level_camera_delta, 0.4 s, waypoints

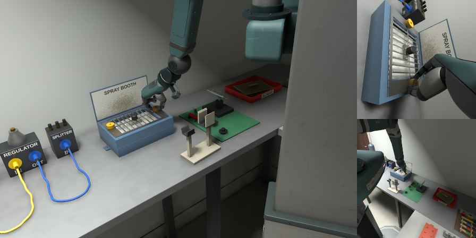R -119 501 981, 6 93 37, -99 0 16, 8, tips 18 32 122, 16 66 124, 6 44 69. Camera 590, -3 49 87, 100 7 0

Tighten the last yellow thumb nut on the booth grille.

R498500504474534509492t500524491i503476491m500500495
